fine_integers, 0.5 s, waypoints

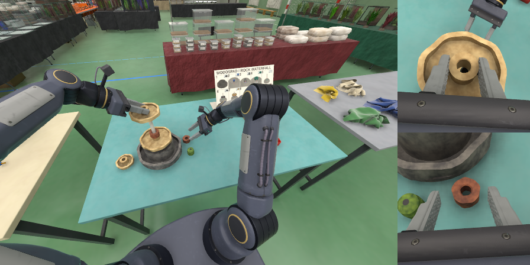R 527 -173 59, 17 75 -64, 97 -23 0, 60. L 519 17 289, 19 -74 -64, -97 -25 0, 35. Base. Head -21 47. Camera 47 -30 606, 63 -25 -73, -37 -93 0
52714,-17317,5929,-19215,-15180,-8949,6011,51885,1717,28904,19447,-15012,9059,3520,0,0,0,-3747,8199

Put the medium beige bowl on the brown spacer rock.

52787,-17458,5615,-19247,-15178,-8938,6011,51544,1320,28825,19412,-15014,9058,2530,8,11,0,-3742,8199
